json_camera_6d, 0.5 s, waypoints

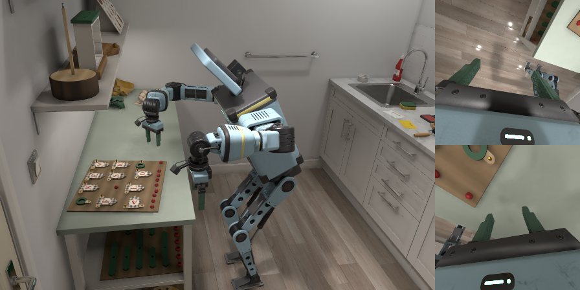R -339 -17 1919, -4 88 47, -80 -31 51, 61. L -70 182 1287, -4 88 47, -25 -46 85, 110. Base. Camera 977, 4 -88 -47
{"right": {"position": [-0.339, -0.017, 1.919], "rotation": [-0.594, 0.362, -0.718, -0.804, -0.308, 0.509], "gripper": 0.061}, "left": {"position": [-0.070, 0.182, 1.287], "rotation": [-0.967, 0.086, -0.238, -0.250, -0.459, 0.852], "gripper": 0.110}, "base": [0.000, 0.000, 0.000]}

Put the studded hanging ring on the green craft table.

{"right": {"position": [-0.381, 0.047, 1.832], "rotation": [-0.069, 0.471, -0.880, -0.997, -0.067, 0.043], "gripper": 0.061}, "left": {"position": [-0.070, 0.182, 1.287], "rotation": [-0.968, 0.086, -0.238, -0.250, -0.459, 0.852], "gripper": 0.110}, "base": [0.000, 0.000, 0.000]}
